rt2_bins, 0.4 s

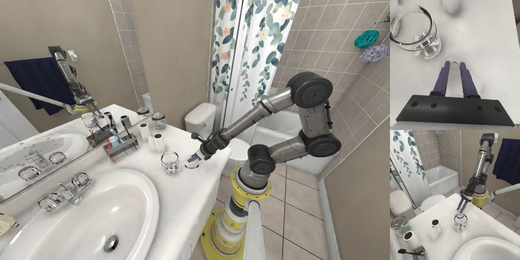R 295 45 37, 58 -3 -81, -6 -100 0, 25. Camera 45 426 566, 41 -68 -60, -86 -52 0

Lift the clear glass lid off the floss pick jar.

0 127 128 125 128 128 128 108
